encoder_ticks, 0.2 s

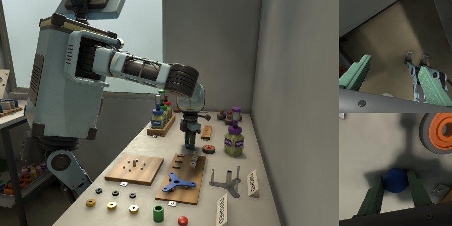R joints 92 59 -105 104 -105 65 -120, 421 -328 13, -1 0 -100, -18 -98 0, 39. L joints 105 77 -80 117 94 -97 41, 392 393 255, 1 0 -100, 1 -100 0, 80. Torso joints 477. Base. Camera -266 -1178 494, 54 80 -28, 83 -56 0
3092,2716,849,3235,850,2789,684,39,3244,2922,1139,3383,3113,941,2517,80,477,0,0,2048

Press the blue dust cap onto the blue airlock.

3092,2716,849,3235,850,2789,685,28,3244,2922,1139,3382,3113,941,2517,80,477,0,0,2048
